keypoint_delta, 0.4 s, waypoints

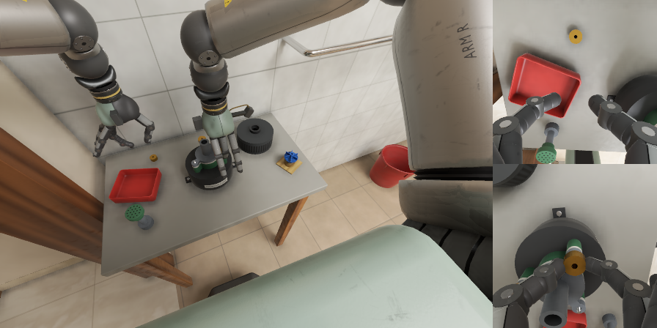R -73 426 380, 1 100 -1, 38 -1 -92, 17, tips 0 -18 144, 23 90 139, 0 17 146, -23 90 139. L -318 407 396, 1 100 -1, 93 0 38, 29, tips 0 24 145, 23 -102 129, 0 -23 146, -23 -103 129. Base. Camera 557, 0 79 61, 100 0 0

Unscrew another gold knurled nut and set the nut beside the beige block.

R500498499499500483504500521t500518493i500489506m500474488r500489506 L500500500496500499504500503t500500500i500500500m500501500r500499500 B500500500
